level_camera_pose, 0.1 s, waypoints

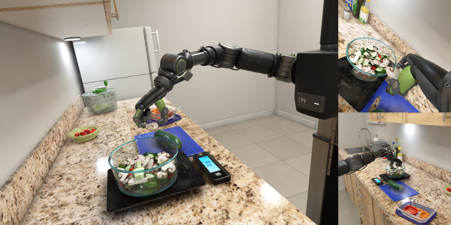R -83 228 597, 1 99 -17, -91 -6 -41, 24, tips 18 23 97, 20 77 98, 6 50 66, -12 46 60, -26 44 55. Camera 364, -4 30 95, 99 12 0
R479557399501599483409494459024t500500500i500500500m500500500r500500500l500500500

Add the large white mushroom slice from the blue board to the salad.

R477559386498599483408492461021t500502500i500498500m500500501
